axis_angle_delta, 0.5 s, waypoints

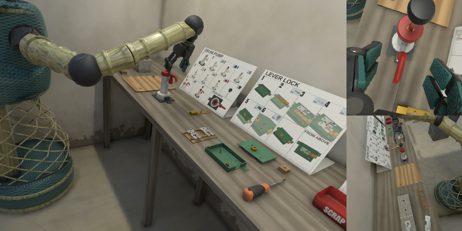R 593 -726 1053, 8 41 -91, 98 -18 1, 76. Camera -170 -1532 1348, 63 63 -45, 75 -65 13

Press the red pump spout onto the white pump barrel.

position: -0.8 -3.6 3.9; gripper: 11.2
